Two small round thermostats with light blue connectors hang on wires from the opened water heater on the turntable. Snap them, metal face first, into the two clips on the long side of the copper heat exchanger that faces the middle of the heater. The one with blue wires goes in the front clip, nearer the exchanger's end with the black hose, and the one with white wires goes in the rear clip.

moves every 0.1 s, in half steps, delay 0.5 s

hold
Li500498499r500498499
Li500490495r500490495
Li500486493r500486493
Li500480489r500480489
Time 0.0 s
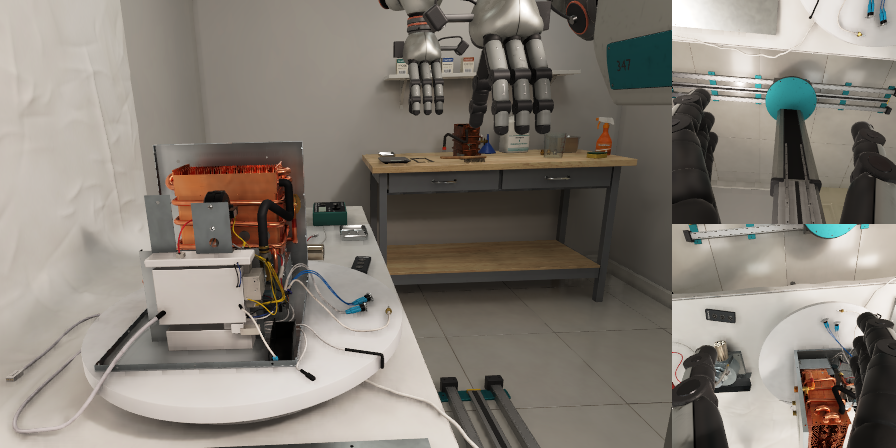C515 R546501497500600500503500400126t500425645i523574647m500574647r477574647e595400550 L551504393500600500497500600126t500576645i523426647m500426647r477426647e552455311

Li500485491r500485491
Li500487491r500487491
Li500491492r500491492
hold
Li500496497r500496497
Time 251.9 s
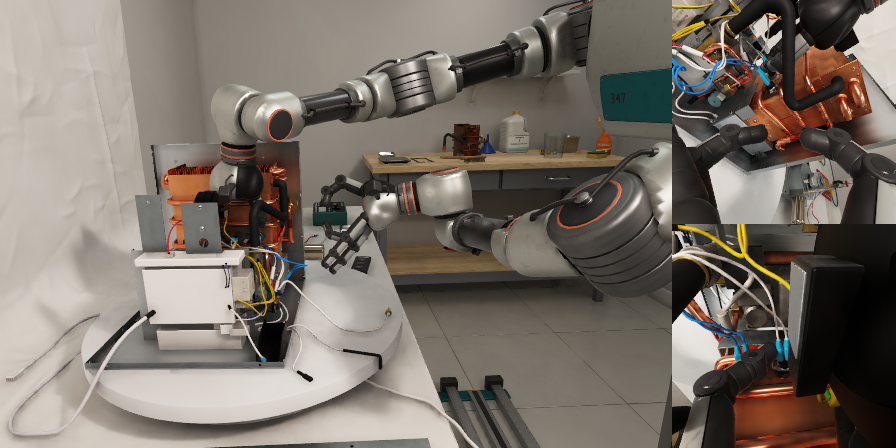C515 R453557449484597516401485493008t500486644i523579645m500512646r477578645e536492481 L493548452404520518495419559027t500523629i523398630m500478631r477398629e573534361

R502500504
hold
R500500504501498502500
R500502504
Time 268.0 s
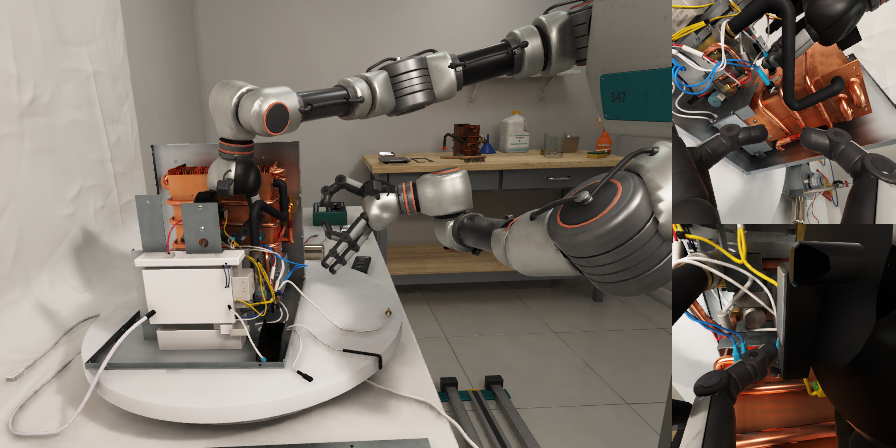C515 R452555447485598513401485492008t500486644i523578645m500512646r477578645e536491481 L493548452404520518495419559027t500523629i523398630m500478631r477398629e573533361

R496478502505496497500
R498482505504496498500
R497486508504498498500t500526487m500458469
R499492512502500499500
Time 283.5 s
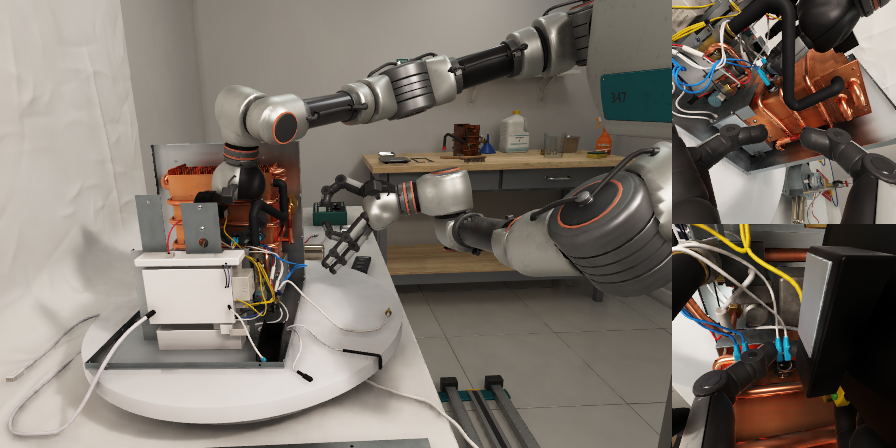C515 R453557449482597517402483492008t500485644i523577645m500511646r477578645e536493483 L493548452404520518495419559027t500523629i523398630m500478631r477398629e573533361

Rt500499500m500500499
Rt500499500i500502499m500500499r500502499
Rt500499500m500500499
hold
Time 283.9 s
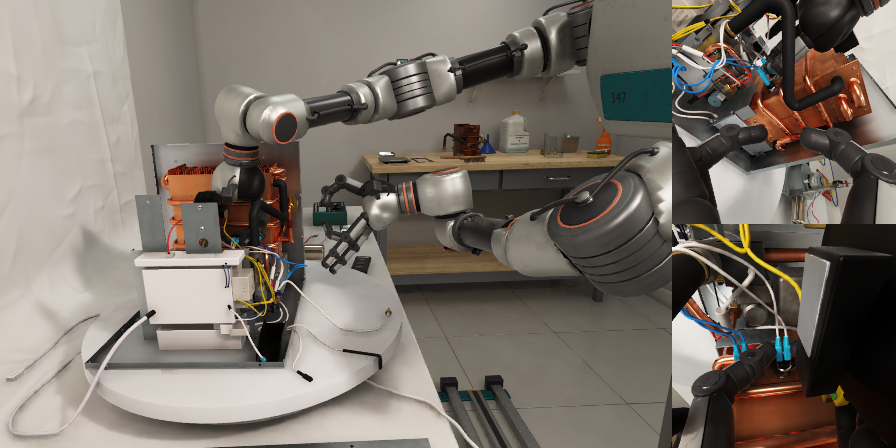C515 R453557449482597517402483492012t500484644i523577645m500513647r477578645e536493484 L493548452404520518495419559027t500523629i523398630m500478631r477398629e573533361

hold
hold
R499500498496500497500
R498498496494500496500t500498500m500499500
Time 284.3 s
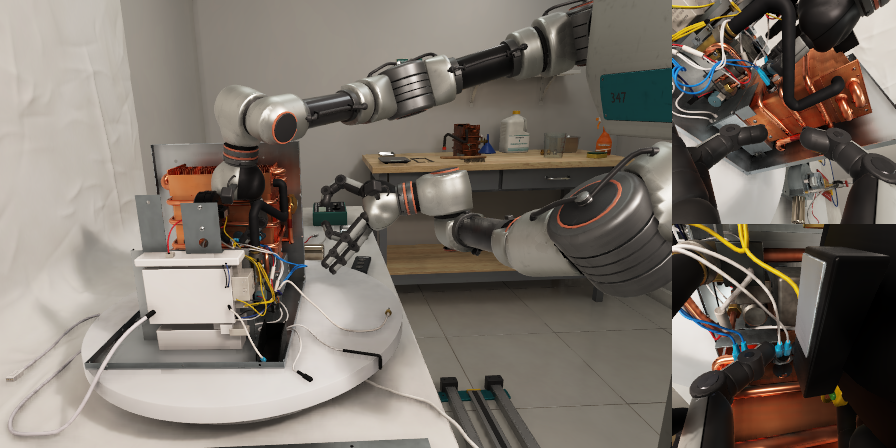C515 R453557449482597517402483492014t500483644i523577645m500515646r477578645e536493483 L493548452404520518495419559027t500523629i523398630m500478631r477398629e573533361

R500498496494500496500
R500498496496502495500t500499500
R498498496495502494500t500500501
R498498496496500495500t500501500
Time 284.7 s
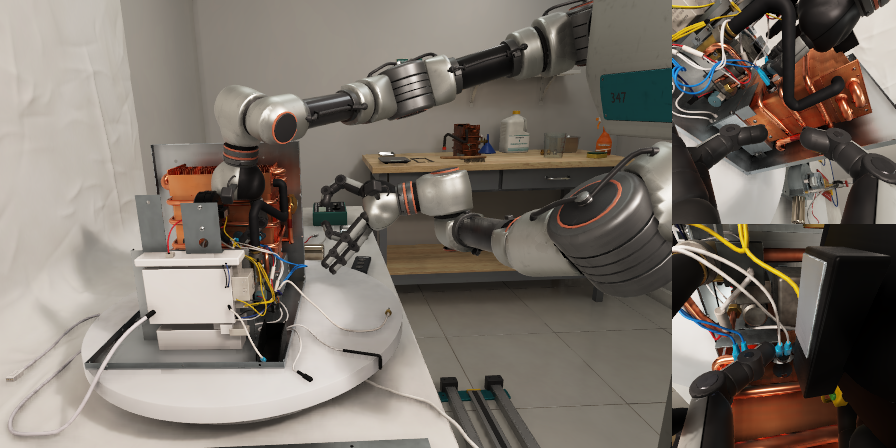C515 R453557449482597517402483492015t500483644i523579644m500515646r477579644e536493483 L493548452404520518495419559027t500523629i523398630m500478631r477398629e573533361

R499498498496500497500t500501500
hold
R500500500
hold
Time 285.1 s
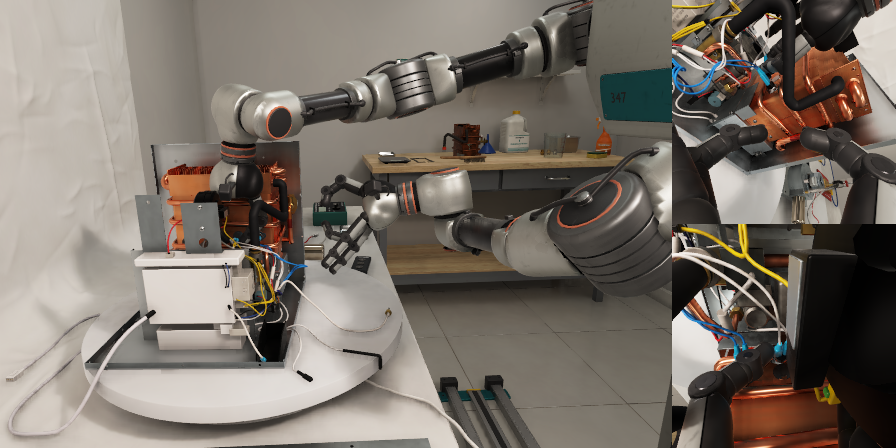C515 R453557448485598513401486493016t500482644i523579644m500515646r477579644e536492482 L493548452404520518495419559027t500523629i523398630m500478631r477398629e573533361

hold
R501500497498500501500t500499500m500501500
R500500496496500500500
R500500496494500501500
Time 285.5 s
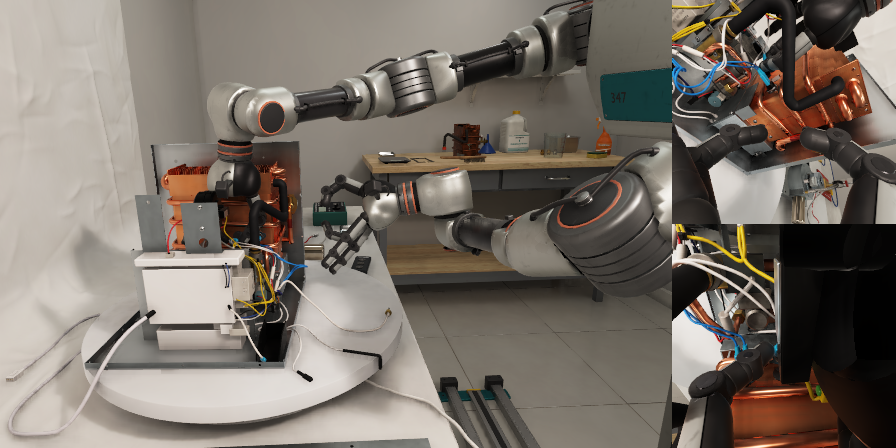C515 R452556448488599510401488494015t500482644i523579644m500515646r477579644e536492480 L493548452404520518495419559027t500523629i523398630m500478631r477398629e573533361

R499500494i500509495m500503500r500510495
R498502496497500499500r500512494
Ri500509496r500511494
Ri500508496
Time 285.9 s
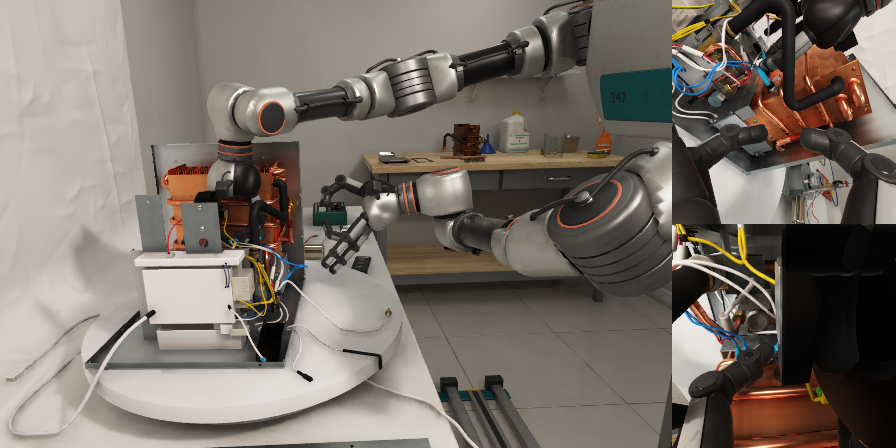C515 R452557447487599510401488494015t500482644i523579644m500515646r477579644e536492481 L493548452404520518495419559027t500523629i523398630m500478631r477398629e573533361

R500500500i500507496
Ri500505497m500501501
hold
Ri500502498
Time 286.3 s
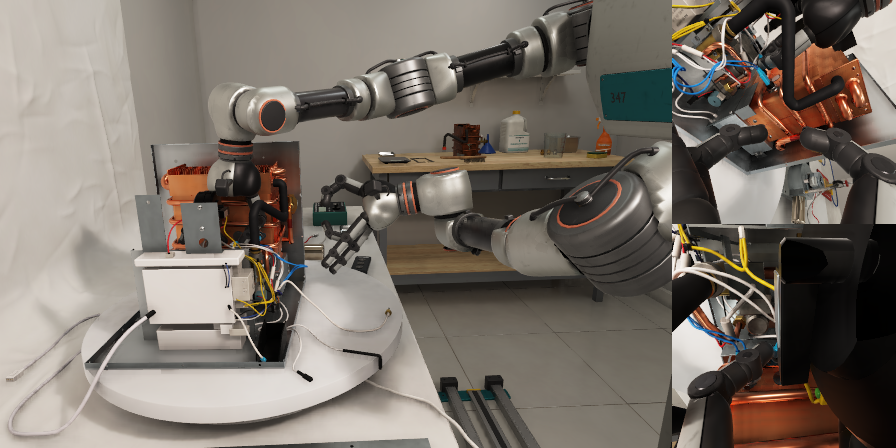C515 R452557446487599507401488495019t500481644i523585641m500517646r477586641e536492481 L493548452404520518495419559027t500523629i523398630m500478631r477398629e573533361

Ri500503498
Ri500502498m500502500
Ri500500499
Ri500496502
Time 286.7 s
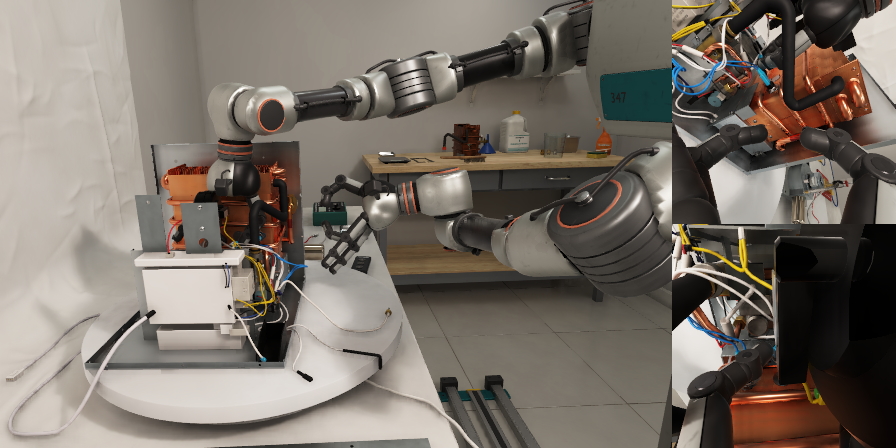C515 R452557446488599506401488495019t500481644i523593636m500517646r477592638e536492481 L493548452404520518495419559027t500523629i523398630m500478631r477398629e573533361

R500502500501502502500i500497502m500502501
R499504498i500499501
R500504500502500499500i500499501
R500506500502500499500i500498502
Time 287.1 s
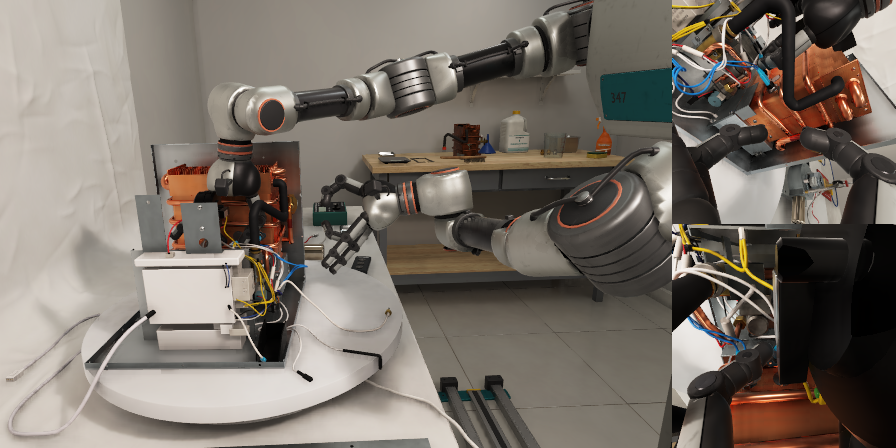C515 R452557446488599506401488495019t500481644i523597634m500517646r477592638e536492481 L493548452404520518495419559027t500523629i523398630m500478631r477398629e573533361

R499508498i500497502
R499508498502500499500m500503501
Rm500504501
R497506499502500499500
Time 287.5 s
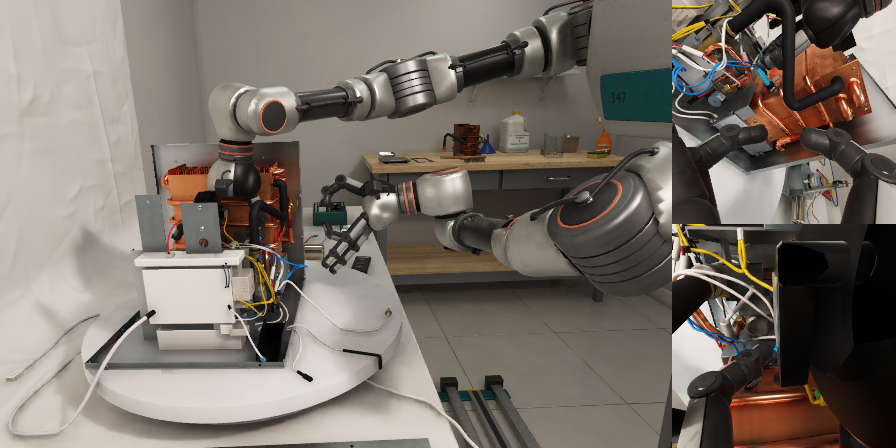C515 R452557446487599507401487496019t500481644i523594636m500517646r477592638e536492481 L493548452404520518495419559027t500523629i523398630m500478631r477398629e573533361

Rm500505501
Rm500506502
hold
R499504498502500499500i500501500m500507502
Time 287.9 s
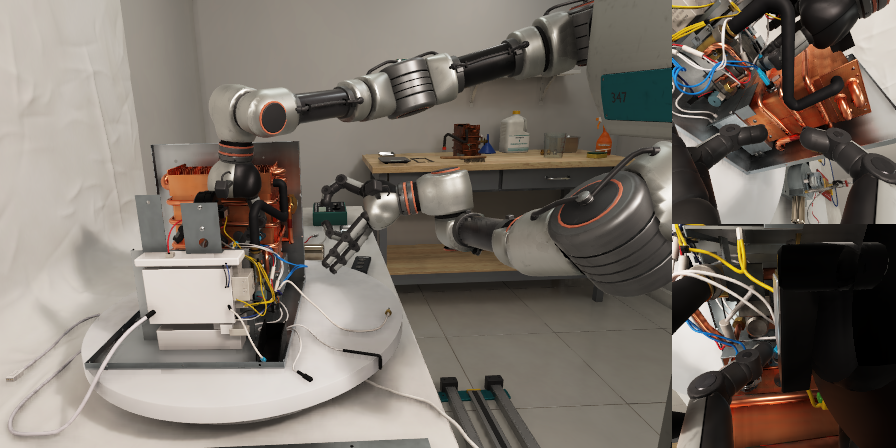C515 R452557446487599507401487496018t500481644i523591638m500516646r477592638e536492480 L493548452404520518495419559027t500523629i523398630m500478631r477398629e573533361

R499502498503502501500
R499502498501504502500i500501500m500508502
R501500497502504504500
R501500497502504504500i500501499
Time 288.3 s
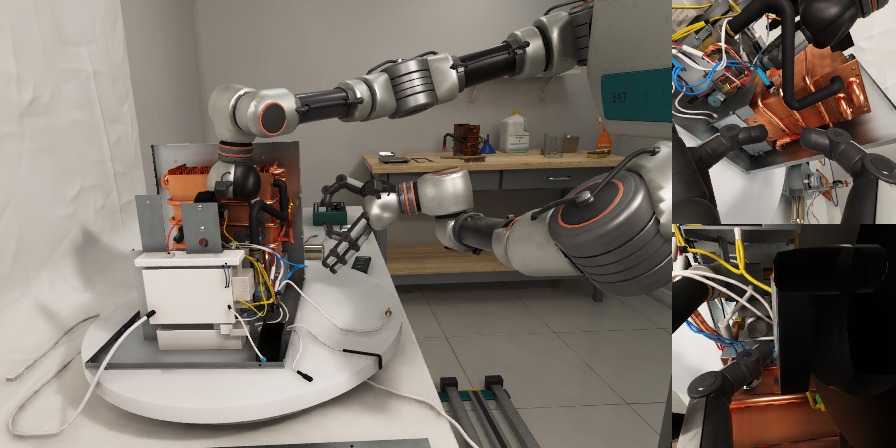C515 R452557446487599508401487496017t500481644i523591638m500516646r477592638e536492480 L493548452404520518495419559027t500523629i523398630m500478631r477398629e573533361

R499502498499504503500i500502499m500508502
R498502496501502502500
R498504496501502502500i500501499
Rm500507502
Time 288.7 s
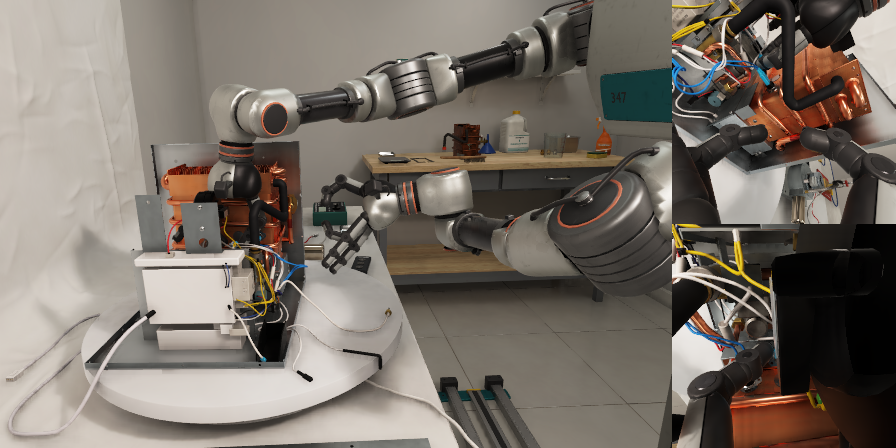C515 R452557446486599508401486498018t500481644i523592637m500516646r477592638e536493481 L493548452404520518495419559027t500523629i523398630m500478631r477398629e573533361

R499506498
R498506496502500499500i500499500
Ri500498501
Ri500497501
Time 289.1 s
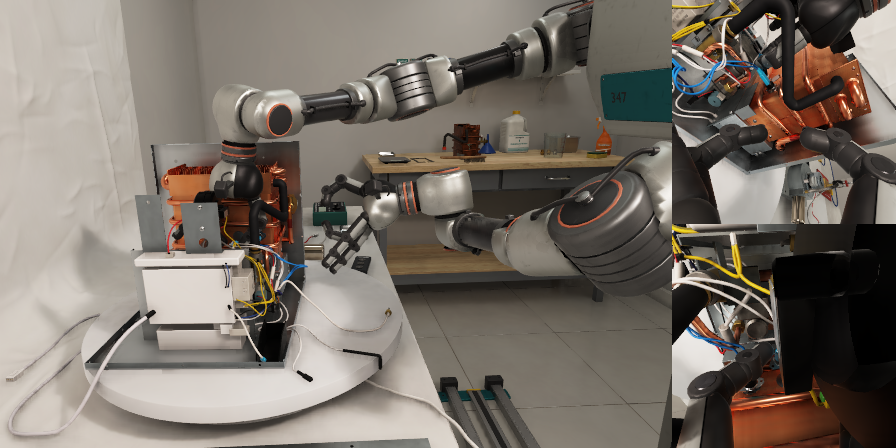C515 R453557446484598508401484501019t500481644i523595636m500518646r477592638e536494483 L493548452404520518495419559027t500523629i523398630m500478631r477398629e573533361

hold
hold
R497502499i500498501
R497500499i500498501
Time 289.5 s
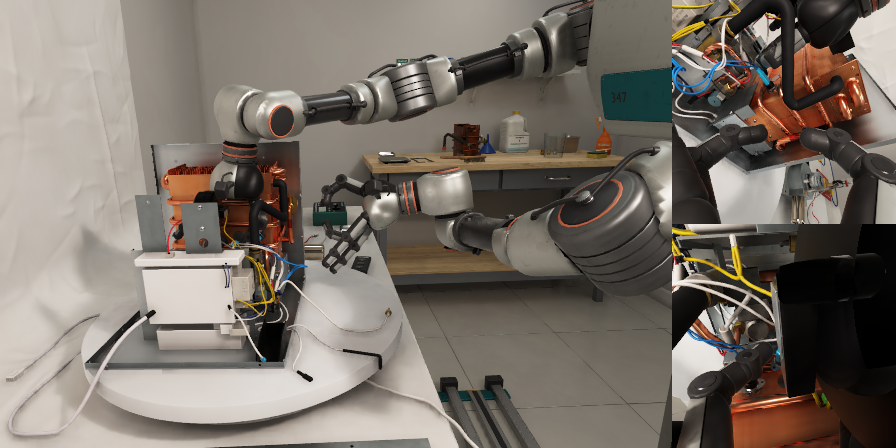C515 R453557446483598508401483502019t500481644i523594636m500518646r477592638e537494483 L493548452404520518495419559027t500523629i523398630m500478631r477398629e573533361

R497498499
R499496498500498500500i500499501
R499494498m500507502
R497494499500498500500m500506502e496488502
R497496499501496502500m500505502
R496498500i500501500
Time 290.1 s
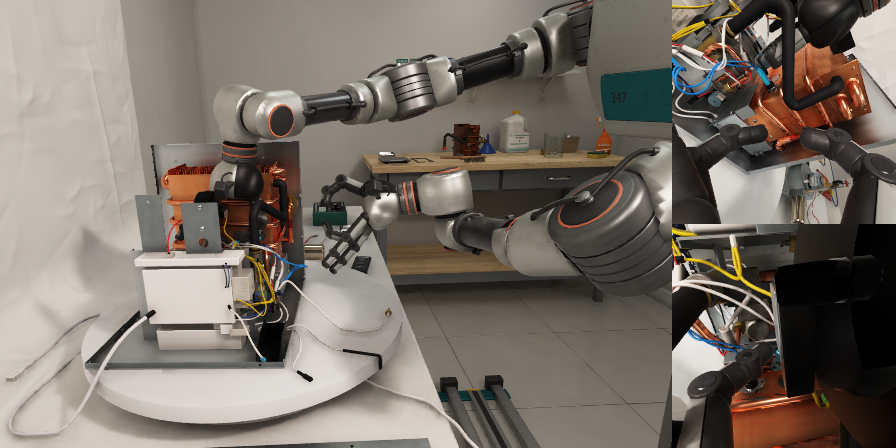C515 R453557446484598508401483502020t500481644i523589638m500518646r477592638e537494483 L493548452404520518495419559027t500523629i523398630m500478631r477398629e573533361

R496502500499498503500m500503501
R494502501i500502499m500503501
R494504501500498500500i500503498m500503500
R494504501500498500500i500504498
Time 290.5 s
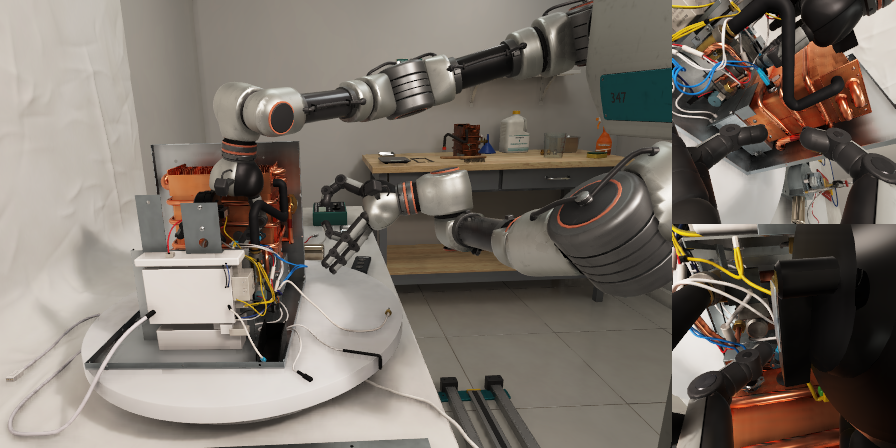C515 R453556446483598507401483501022t500481644i523589639m500520647r477592638e536493484 L493548452404520518495419559027t500523629i523398630m500478631r477398629e573533361

Rm500504501
Ri500502499
hold
hold
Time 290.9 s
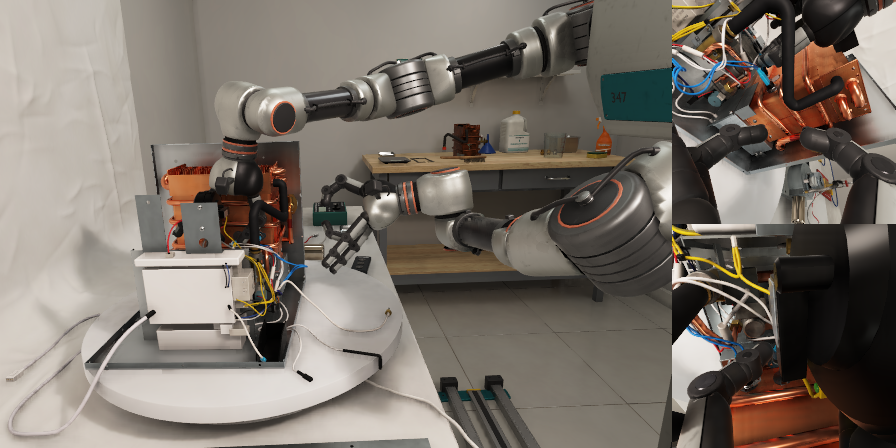C515 R452556446481598507402481499020t500481644i523590638m500519647r477592638e536493485 L493548452404520518495419559027t500523629i523398630m500478631r477398629e573533361

hold
R498504501i500499500
R498506501503500501500
hold
R501508502t500501500
R501510502500502500500
Rm500506501
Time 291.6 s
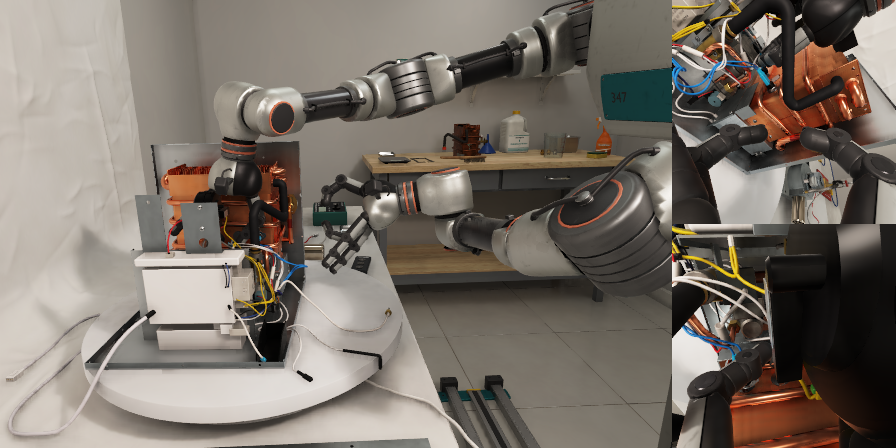C515 R451556446481598506402481499019t500481644i523594636m500517646r477592638e536493485 L493548452404520518495419559027t500523629i523398630m500478631r477398629e573533361

R498510501502502499500i500499501
hold
Rm500506502
hold
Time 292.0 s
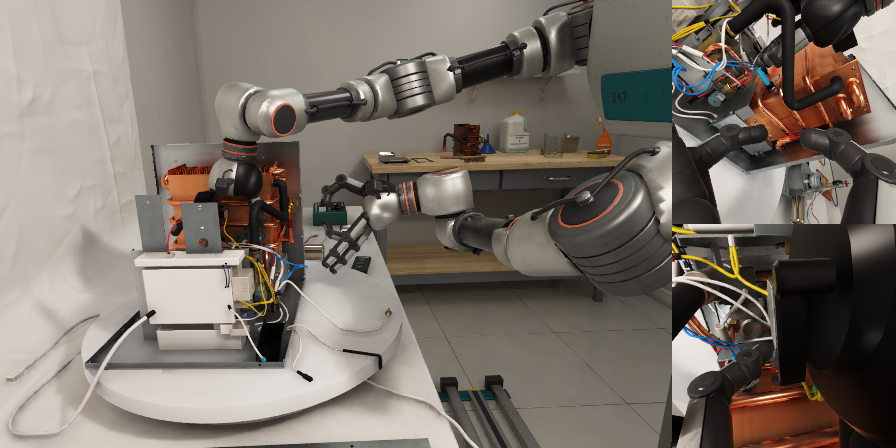C515 R452556446480598507402480499019t500481644i523593636m500518646r477592638e536493485 L493548452404520518495419559027t500523629i523398630m500478631r477398629e573533361

Rm500507503
hold
R498506501
R498506501501498497500t500499501i500510492m500504502r500511491
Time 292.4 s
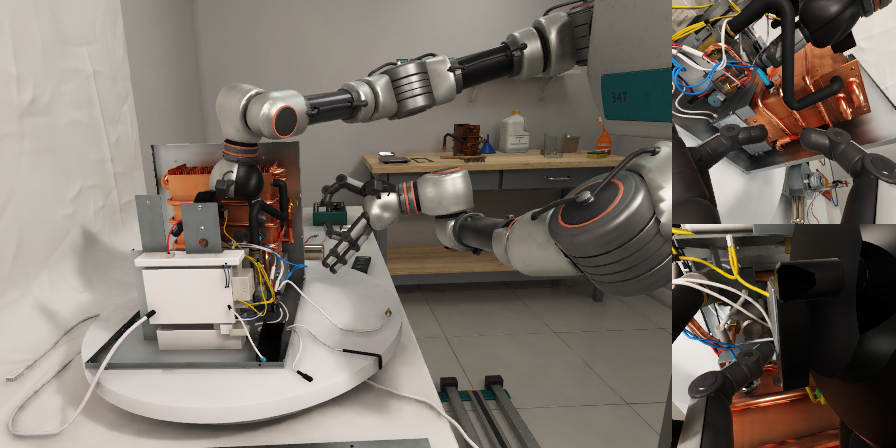C515 R452556446480598508402480500018t500481644i523593637m500517645r477592638e536493485 L493548452404520518495419559027t500523629i523398630m500478631r477398629e573533361

R498504501i500508494
R500504500500500496500
Ri500506495r500504497
R500502500501500497500t500501500i500506495
R500502500503498496500i500506495
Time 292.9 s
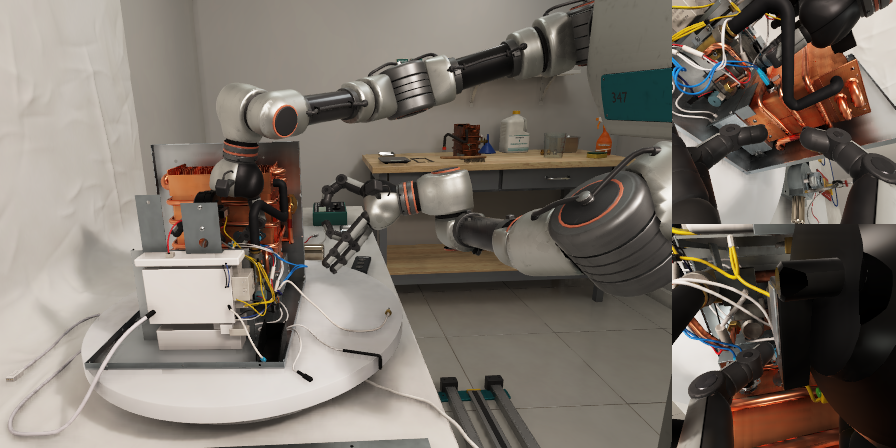C515 R452556446480598508402480500018t500481644i523592637m500517646r477592637e536493485 L493548452404520518495419559027t500523629i523398630m500478631r477398629e573533361

R500502500500498496500
Ri500503497
R500502500i500501499
Ri500499501m500502501
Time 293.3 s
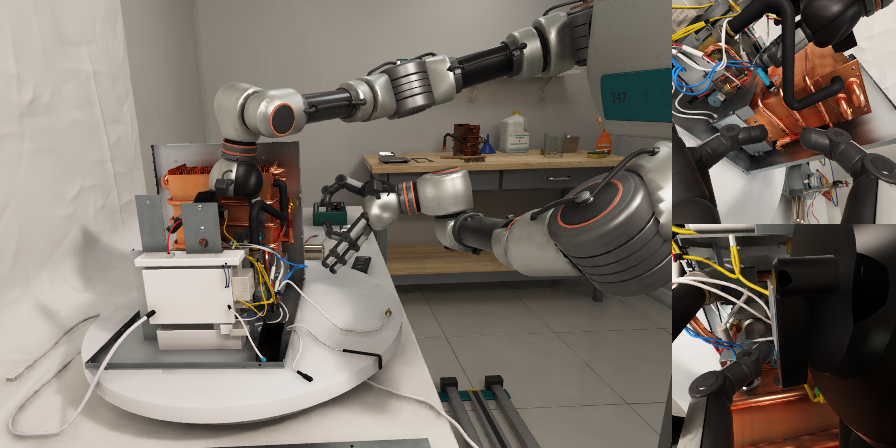C515 R452556446482598507402482499019t500480645i523602630m500517646r477603629e536493485 L493548452404520518495419559027t500523629i523398630m500478631r477398629e573533361

Ri500499501
Ri500498502
R500504500502500499500i500498502
Ri500497503m500501501
R500506500i500497503
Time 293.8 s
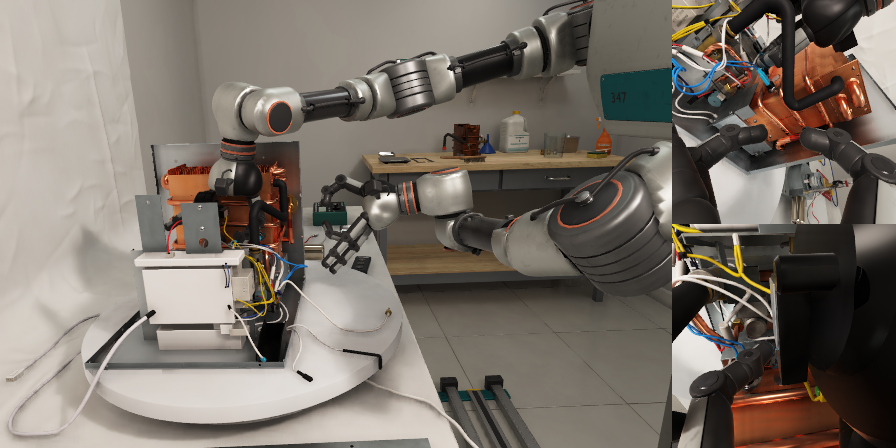C515 R452556446484598507401484499020t500481645i523606626m500518647r477603629e536492484 L493548452404520518495419559027t500523629i523398630m500478631r477398629e573533361

hold
R500508500501500497500m500501500
R498510501i500500499
Ri500500499m500501500
R500512500i500499500m500500501
Rm500500501
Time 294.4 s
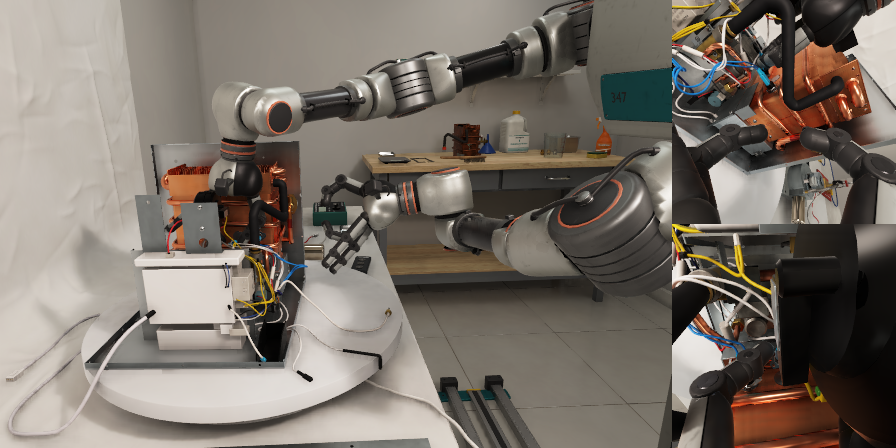C515 R452556446484598508401484499020t500481645i523604628m500518647r477603629e536492484 L493548452404520518495419559027t500523629i523398630m500478631r477398629e573533361

R500514500503500496500i500501499
Ri500502499
hold
Rm500499501
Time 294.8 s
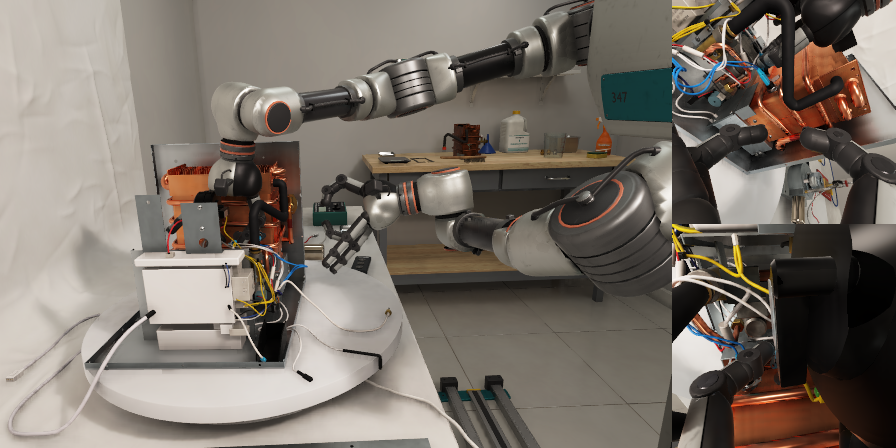C515 R452556446484598508401484499019t500481645i523602629m500518647r477603629e536492483 L493548452404520518495419559027t500523629i523398630m500478631r477398629e573533361

Ri500498502
R500514500501500497500i500497503
R502510499
R502506499501500497500
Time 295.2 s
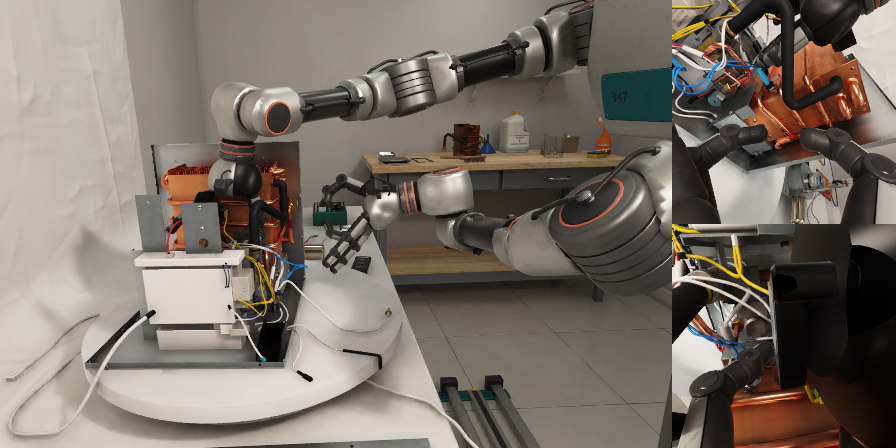C515 R452556446484598508401484499019t500481645i523603628m500518647r477603629e536492482 L494548452404519518495419559027t500523629i523398630m500478631r477398629e573533361

R500502500499500498500i500498501
R502500499i500498502m500499500
R502500499500500500500i500500499
hold
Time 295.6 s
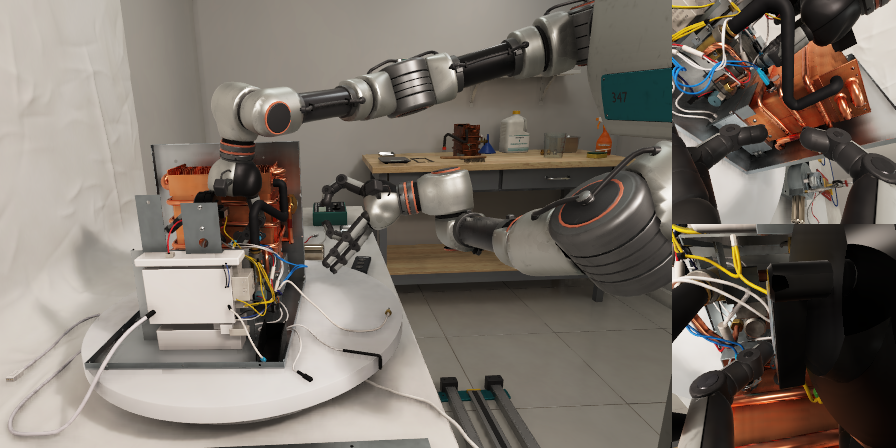C515 R452556446484598508401484499019t500481645i523603629m500518647r477603629e536492482 L494548452404520518495419559027t500523629i523398630m500478631r477398629e573533361

Ri500499501
Ri500503497
R500498500502498499500
R500498500501496497500i500505495
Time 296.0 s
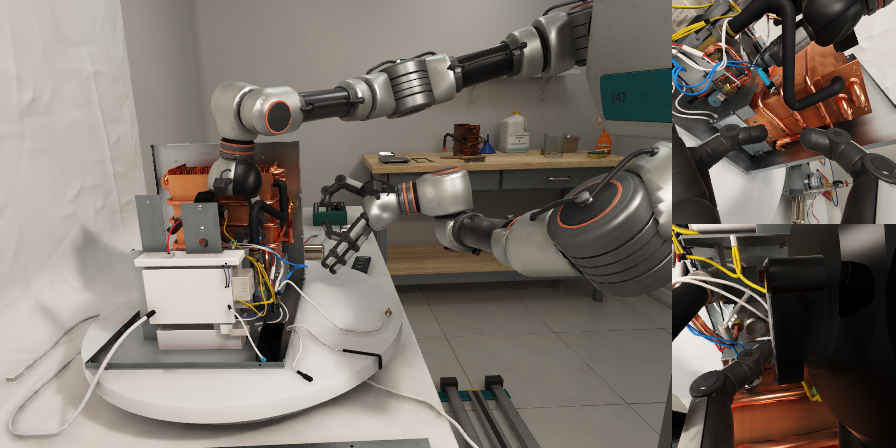C515 R452556446484598507401484499019t500481645i523600631m500518647r477603629e536492483 L493548452404520518495419559027t500523629i523398630m500478631r477398629e573533361

R500498500499494494500
R498498501498492492500i500505495
R498500501498490492500i500505494
R496500502499490494500i500506494
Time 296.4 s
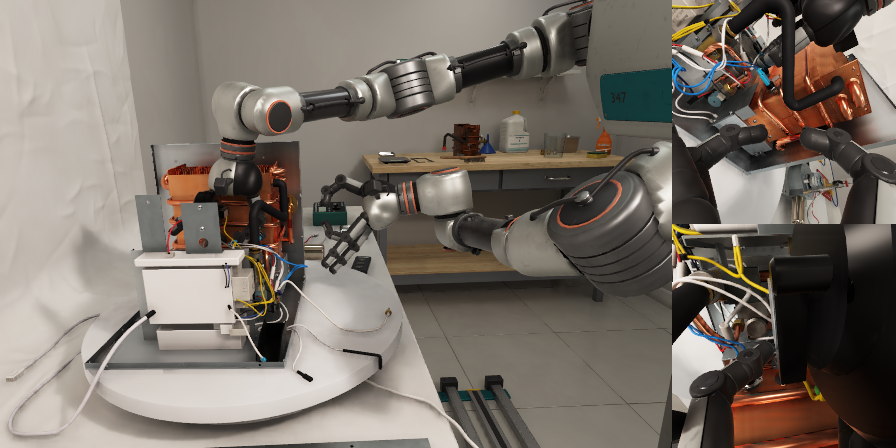C515 R452556446484598507401484500018t500481645i523599633m500517647r477603629e536492484 L493548452404520518495419559027t500523629i523398630m500478631r477398629e573533361

R496500502499492494500i500504496
R496500502499492494500i500504496
R498502501502492495500i500503497
R498504501501496497500i500502498
